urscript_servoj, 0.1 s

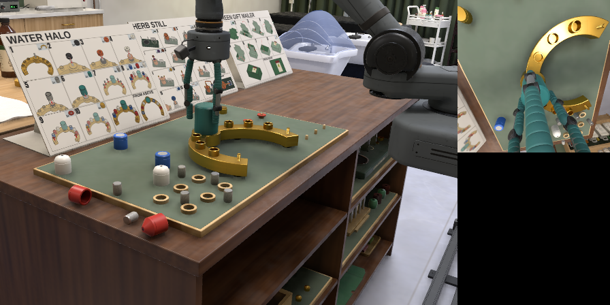R joints -34 26 38 86 -18 67 44, 601 151 93, -1 0 -100, -80 -59 0, 68. Torso joints 704. Base. Camera -81 1084 426, 51 -78 -35, -83 -56 4
servoj([-0.5951, 0.4451, 0.6589, 1.4926, -0.3158, 1.1688, 0.7626])
rq_move(120)
set_torso([0.704])
set_base([0.000, 0.000, 0.0000])

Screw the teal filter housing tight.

servoj([-0.5954, 0.4448, 0.6575, 1.4906, -0.3179, 1.1727, 0.7650])
rq_move(116)
set_base([0.000, 0.000, 0.0004])
